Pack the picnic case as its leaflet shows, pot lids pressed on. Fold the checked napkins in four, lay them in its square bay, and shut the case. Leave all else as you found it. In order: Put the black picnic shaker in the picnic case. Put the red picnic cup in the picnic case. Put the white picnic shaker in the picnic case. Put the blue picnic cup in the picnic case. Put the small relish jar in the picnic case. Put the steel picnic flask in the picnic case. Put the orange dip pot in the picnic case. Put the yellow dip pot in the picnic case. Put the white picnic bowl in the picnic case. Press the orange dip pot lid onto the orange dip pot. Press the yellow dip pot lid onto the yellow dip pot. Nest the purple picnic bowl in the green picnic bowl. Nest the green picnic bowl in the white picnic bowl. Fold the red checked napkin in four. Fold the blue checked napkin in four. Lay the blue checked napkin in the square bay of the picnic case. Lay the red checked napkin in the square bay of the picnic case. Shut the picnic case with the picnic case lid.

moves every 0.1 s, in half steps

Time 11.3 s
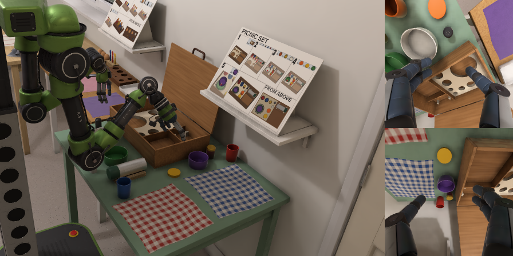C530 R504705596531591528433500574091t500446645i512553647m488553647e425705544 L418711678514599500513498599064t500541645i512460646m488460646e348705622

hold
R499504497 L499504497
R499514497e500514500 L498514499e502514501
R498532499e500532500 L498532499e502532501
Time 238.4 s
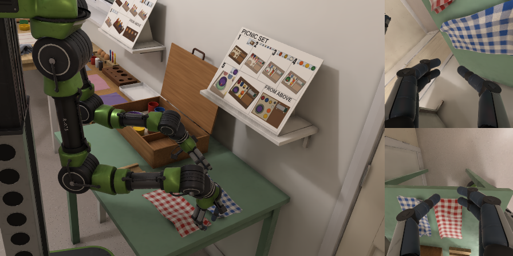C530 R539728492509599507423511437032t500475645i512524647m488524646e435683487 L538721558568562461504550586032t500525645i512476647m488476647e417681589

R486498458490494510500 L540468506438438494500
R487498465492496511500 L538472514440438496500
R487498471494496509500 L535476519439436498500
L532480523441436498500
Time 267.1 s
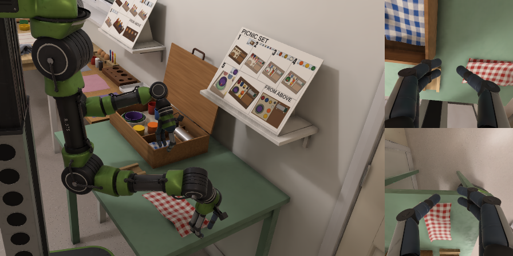C530 R535728483500600501425501433032t500475645i512524647m488524646e438683486 L496722592500600501560501420028t500523646i512478647m488478646e402683594

L528518381
L529524384
L531530386
L531534386
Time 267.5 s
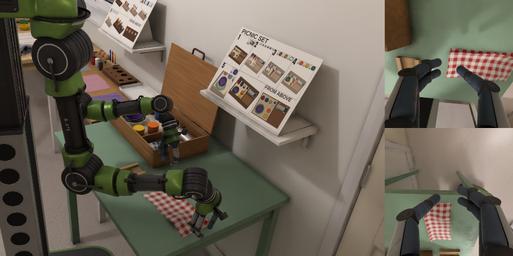C530 R535728483500600501425501433032t500475645i512524647m488524646e438683486 L501725573499600501560501420028t500523646i512478647m488478646e406683593

L531536388
L530536390
L528534402
L526534413
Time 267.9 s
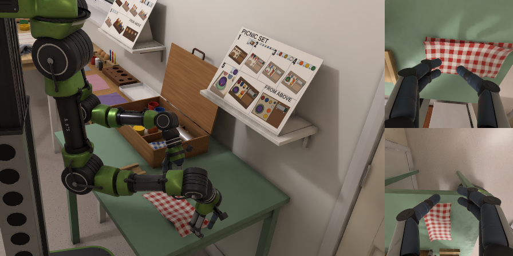C530 R535728483500600501425501433032t500475645i512524647m488524646e438683486 L507733550499600500560501420028t500523646i512478647m488478646e414682590

L520534431
L516536448
L511536465
L508536479
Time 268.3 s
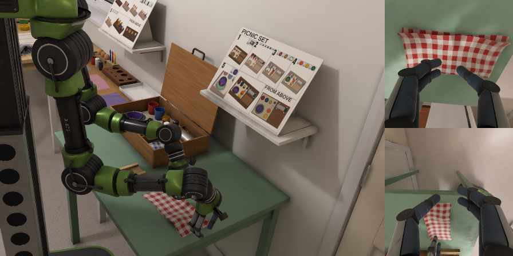C530 R535728483500600501425501433032t500475645i512524647m488524646e437683486 L510739539499600500560501420028t500523646i512478647m488478646e420680586

L504532489
L504528493
L501516496
hold
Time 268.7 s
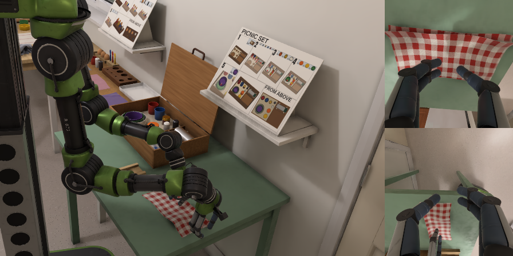C530 R535728483500600501425501433032t500475645i512524647m488524646e437683486 L511745537500600500560500420028t500523646i512478647m488478646e422680585

hold
hold
L498510502t500502500i500498500m500498500
L500520502
L499528504500500498500
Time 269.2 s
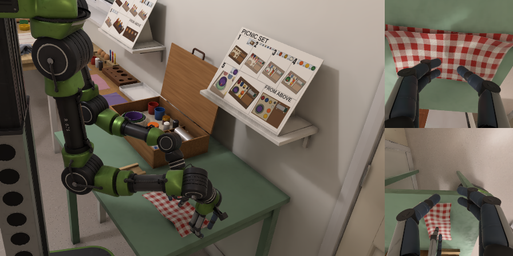C530 R535728483500600501425501433032t500475645i512524647m488524646e437683486 L511747537500600500560500420031t500525646i512477647m488476646e422680585

L499528504
L497530504
L498528502
L498518502
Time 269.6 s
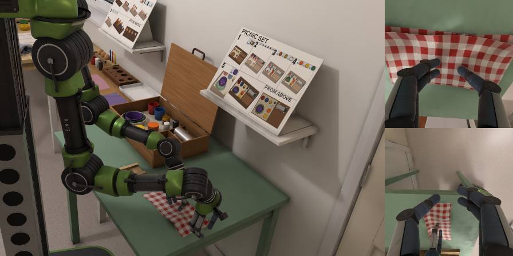C530 R535728483500600501425501433032t500475645i512524647m488524646e438683486 L511752538500600500560500420032t500525646i512476647m488476646e422680585

hold
hold
hold
L498500502
L498504502
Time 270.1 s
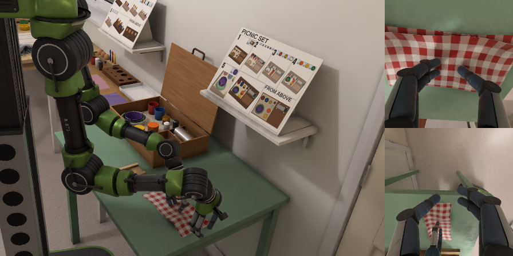C530 R535728483500600501425501433032t500475645i512524647m488524646e438683486 L511753538500600500560500420032t500525646i512476647m488476646e423680585

L498506502
L498508500
L498506500
L498506500
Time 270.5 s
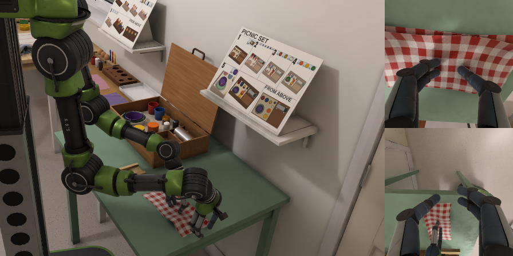C530 R535728483500600501425501433032t500475645i512524647m488524646e438683486 L512755538500600500560500420032t500525646i512476647m488476646e423680584

L498508502
L498506502
hold
hold
Li500501500m500501501
L498504502
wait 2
Lt500495500i500505500m500505500
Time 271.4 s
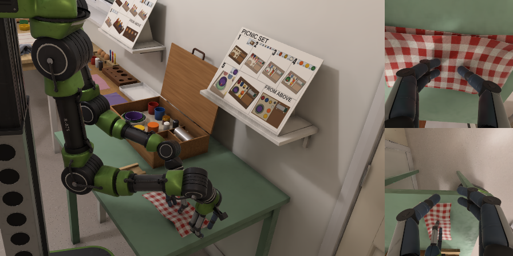C530 R535728483500600501425501433032t500475645i512524647m488524646e438683486 L512755538500600500560500420032t500525645i512476646m488476647e423680584

hold
Lt500495500i500505500m500505500
Lt500495500i500505500m500505500
Lt500495500i500505500m500505500
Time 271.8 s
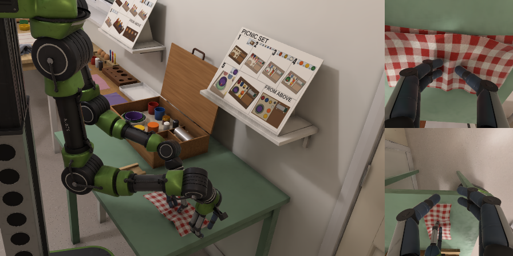C530 R535728483500600501425501433032t500475645i512524647m488524646e438683486 L512755538500600500560500420021t500520645i512481646m488481646e423680584

L496506501t500495500i500505500m500504500
Lt500495500i500504500m500504500
Lt500495500i500504500m500504500
Lt500495500i500504500m500504500
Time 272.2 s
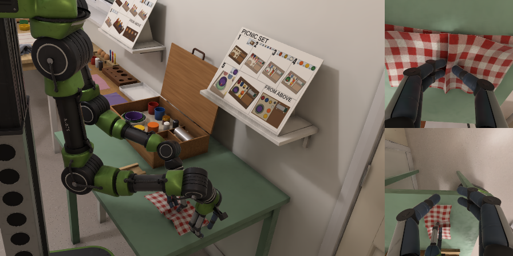C530 R535728483500600501425501433032t500475645i512524647m488524646e438683486 L512755537501600500560499420010t500513645i512487646m488486646e423680584

Lt500496500i500504500m500504500
Lt500496500i500504500m500504500
Lt500496500i500504500m500504500
Lt500501500i500504500m500504500
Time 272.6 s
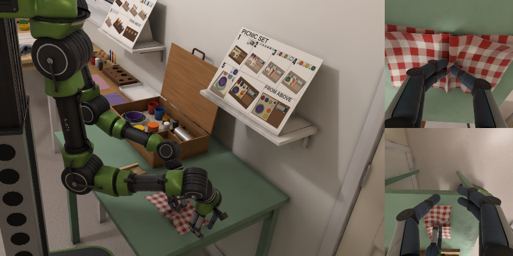C530 R535728483500600501425501433032t500475645i512524647m488524646e438683486 L512755537501600500560499420003t500510646i512490647m488490646e423680584

Lt500501500i500505500m500505500
Li500505500m500505500
Li500505500m500505500
Li500505500m500505500
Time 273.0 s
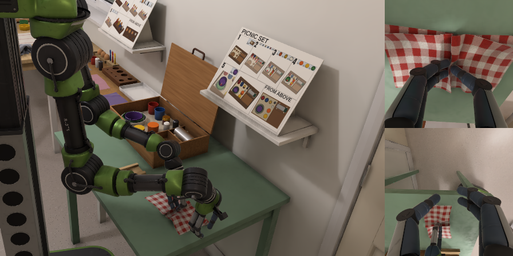C530 R535728483500600501425501433032t500475645i512524647m488524646e438683486 L512755538501600500560499420001t500512646i512494647m488494647e423680584

Li500506500m500505500
Lt500498499i500501499m500501499
L496506501t500491497i500505497m500505497
Lt500485494i500510495m500510495
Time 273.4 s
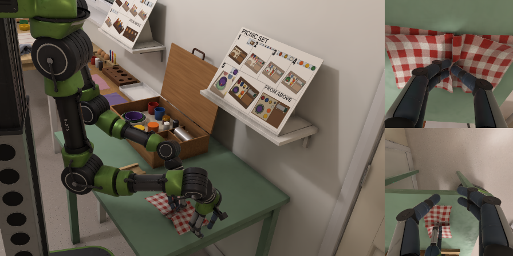C530 R535728483500600501425501433032t500475645i512524647m488524646e438683486 L512755537501600500560499420000t500512646i512496647m488495646e423680584

L496504501t500482492i500513494m500513494
hold
L495506503
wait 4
L498498502500500500500
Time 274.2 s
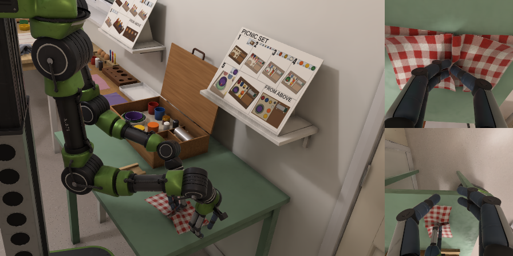C530 R535728483500600501425501433032t500475645i512524647m488524646e438683486 L512755537501600500560499420000t500511645i512496647m488496646e423680584

L496494501
L496486501
L498476502
L498468502
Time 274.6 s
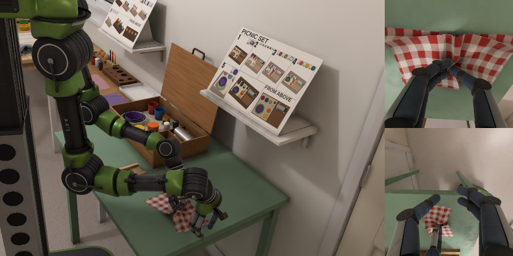C530 R536728483500600501425501433032t500475645i512524647m488524646e438683486 L512753538501600500560499420000t500510645i512496647m488497646e422680585

L500464502
L500464502
L500464502
L500468502
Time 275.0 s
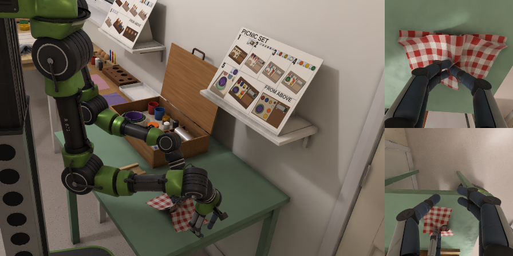C530 R535728483500600501425501433032t500475645i512524647m488524646e437683486 L512746538501600500560499420000t500510645i512496647m488497646e421680585

L500472502
L500478502
L498484502
L498490502
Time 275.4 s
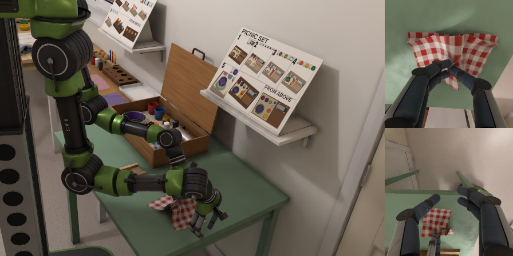C530 R535728483500600501425501433032t500475645i512524647m488524646e438683486 L512742538501600500560499420000t500510645i512496647m488497646e421680585

hold
hold
hold
L500488502
L500476502
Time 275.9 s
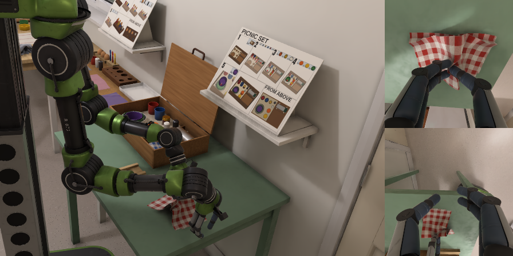C530 R535728483500600501425501433032t500475645i512524647m488524646e438683486 L512741538501600500560499420000t500510645i512496647m488497646e421680585

L499460504
L499448506
L500436508
L500428510
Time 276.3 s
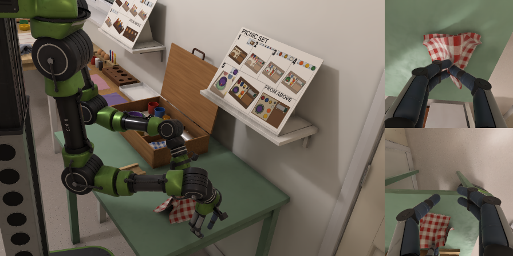C530 R535728483500600501425501433032t500475645i512524647m488524646e438683486 L512731539501600500560499420000t500510645i512496647m488497646e421680586

L502424511
L499424514
L497430524
L495436536502500502500
